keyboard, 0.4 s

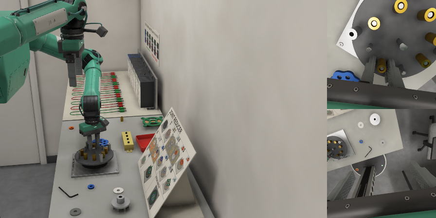R -268 333 1111, 0 100 0, 6 0 -100, 110. L -307 781 1505, 0 100 0, -79 0 -61, 23. Base. Camera 843, 0 37 93, 100 -1 0

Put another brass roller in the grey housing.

L> r40 w1
